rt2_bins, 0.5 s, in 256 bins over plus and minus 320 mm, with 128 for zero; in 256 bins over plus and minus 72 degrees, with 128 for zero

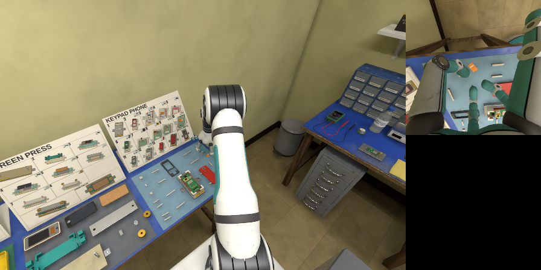R 579 -325 45, -1 0 -100, -52 86 1, 32, tips 0 -24 132, 112 -36 129, 14 19 133, -14 20 133, -112 -36 130. Base. Camera 10 135 850, 58 -43 -69, -60 -80 0

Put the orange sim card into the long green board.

0 128 128 126 128 127 132 203 128 128 128 128 128 128 128 128 128 128 128 128 128 128 128 128 128 128
